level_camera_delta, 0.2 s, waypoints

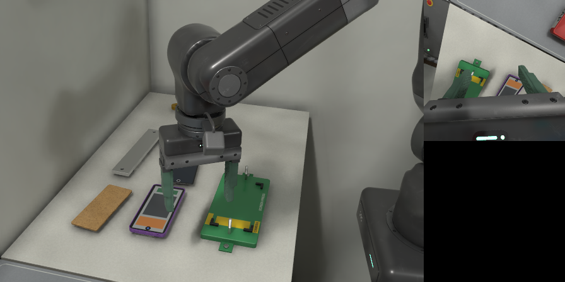R -6 419 558, 1 100 -1, -96 1 -29, 84. Camera 566, 1 50 87, 100 -3 0

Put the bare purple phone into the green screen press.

R473521539500518501500
